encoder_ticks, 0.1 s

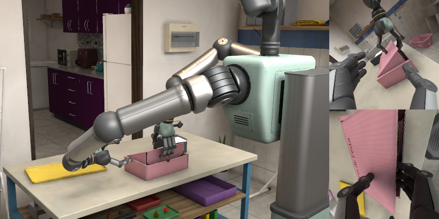R joints 108 -7 -123 90 -56 3 6, 538 75 959, 26 1 -97, -96 -3 -26, 49, tips 0 -33 144, 23 35 147, 0 34 146, -23 34 147. L joints 55 56 -86 63 -11 81 96, 560 258 991, 2 -100 0, -74 -2 -67, 86, tips 0 53 145, 23 -51 147, 0 -51 147, -23 -50 147. Torso joints 800. Base. Camera -703 1094 1484, 75 -63 -21, -64 -77 1
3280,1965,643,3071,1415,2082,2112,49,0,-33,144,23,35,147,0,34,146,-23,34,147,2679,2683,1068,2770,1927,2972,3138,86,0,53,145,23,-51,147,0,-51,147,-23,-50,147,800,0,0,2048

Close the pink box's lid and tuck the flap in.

3270,1960,634,3086,1420,2040,2129,35,0,-29,144,23,31,146,0,31,147,-23,31,147,2680,2682,1068,2768,1927,2973,3139,87,0,53,145,23,-51,147,0,-51,147,-23,-51,147,799,0,0,2048
